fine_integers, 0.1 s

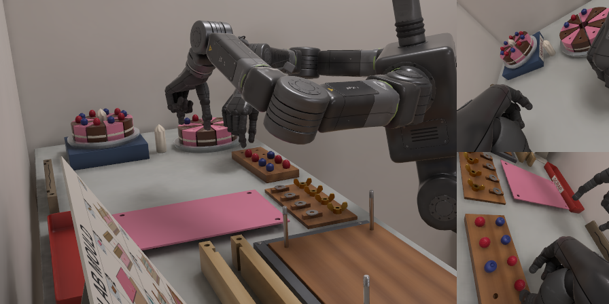R 442 94 924, 0 0 -100, 15 99 0, 16, tips 15 25 124, 15 69 125, 7 44 74, -10 40 66, -21 39 59. L 516 258 1012, 0 0 -100, -87 49 0, 53, tips 15 -1 124, 15 -93 125, 6 -44 74, -10 -40 66, -21 -39 59. Base. Camera -24 1548 1337, 32 -90 -28, -95 -32 -7
44234,9397,92425,2393,31319,13,1602,1496,2526,12409,1501,6887,12547,667,4371,7443,-975,4042,6576,-2116,3915,5945,51556,25774,101225,-15792,27152,-46,5251,1545,-65,12439,1492,-9275,12543,628,-4357,7420,-988,-4033,6591,-2148,-3880,5945,0,0,0

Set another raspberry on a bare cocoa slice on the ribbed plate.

44209,9430,92011,2394,31323,13,1556,1509,2515,12408,1494,6871,12543,663,4380,7463,-977,4047,6592,-2091,3917,5946,51562,25757,101229,-15792,27154,-55,5280,1538,-10,12431,1495,-9294,12541,629,-4370,7375,-993,-4025,6539,-2123,-3883,5950,-8,0,-2
